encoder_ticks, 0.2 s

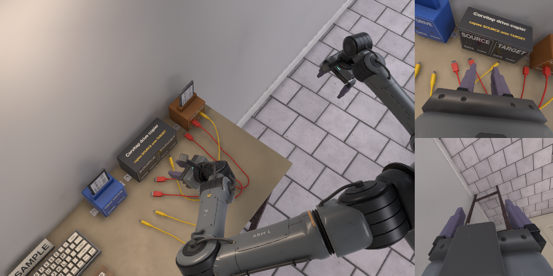R joints 17 -5 -7 88 11 -101 77, 536 -163 963, 6 9 -99, -98 -18 -7, 94. L joints 27 67 -72 101 6 -57 -78, 490 459 930, 63 40 -66, 53 -85 0, 35. Torso joints 577. Base. Camera -33 632 2144, 42 -23 -88, -45 -89 2
2243,1994,1968,3045,2173,894,2924,94,2353,2811,1224,3203,2114,1403,1159,35,577,0,0,2048

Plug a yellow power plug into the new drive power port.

2243,1995,1967,3045,2173,895,2925,94,2315,2875,1212,3221,2152,1433,1183,35,577,0,0,2048
